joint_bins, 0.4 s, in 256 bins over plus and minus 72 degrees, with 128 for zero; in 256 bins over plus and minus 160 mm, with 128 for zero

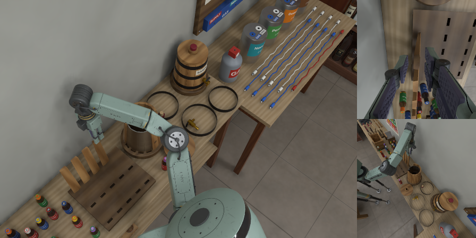R joints 16 124 -82 70 -55 112 120, 685 225 214, -10 -3 -99, -84 -54 10, 27. Torso joints 612. Base. Camera -23 193 1496, 46 -21 -86, -33 -94 6

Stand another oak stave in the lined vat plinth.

126 128 128 128 128 128 132 57 129 128 128 128
